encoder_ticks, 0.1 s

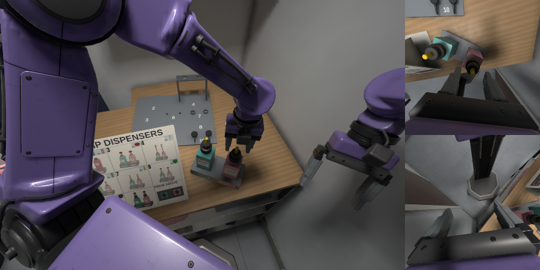R joints 162 -4 14 109 36 -97 41, 362 -147 312, -48 0 -88, 0 100 0, 94. L joints 149 3 30 111 -11 -53 -102, 436 77 220, 0 0 -100, 35 -94 0, 52. Torso joints 773. Base. Head 28 54. Camera 115 33 700, 52 27 -81, 46 -89 0
3891,2004,2208,3286,2453,949,2520,94,3744,2081,2394,3313,1926,1445,887,52,773,0,0,2048,2362,2662

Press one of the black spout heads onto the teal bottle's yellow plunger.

3892,2005,2208,3288,2452,950,2519,94,3744,2080,2395,3313,1926,1444,888,52,773,0,0,2048,2362,2662
